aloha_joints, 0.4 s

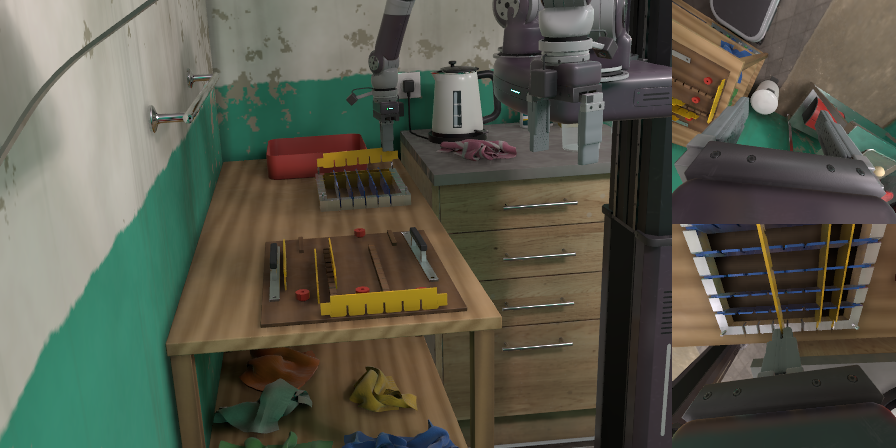R joints 55 63 9 83 1 25 118, 321 -553 126, 0 1 -100, 13 -99 -1, 2. L joints 63 1 32 119 0 28 -42, 186 432 318, 0 0 -100, -35 94 0, 94. Torso joints 917. Base. Camera 560 1507 571, -4 -95 -30, -100 6 -6
[1.096, 0.017, 0.558, 2.077, -0.004, 0.495, -0.734, 1.00, 0.953, 1.091, 0.159, 1.454, 0.014, 0.443, 2.051, 0.02, 0.917, 0.000, 0.000, 0.000]

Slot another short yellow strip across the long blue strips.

[1.096, 0.018, 0.558, 2.077, -0.005, 0.494, -0.733, 1.00, 1.012, 1.255, 0.118, 1.263, 0.011, 0.504, 2.111, 0.00, 0.918, 0.000, 0.000, 0.000]
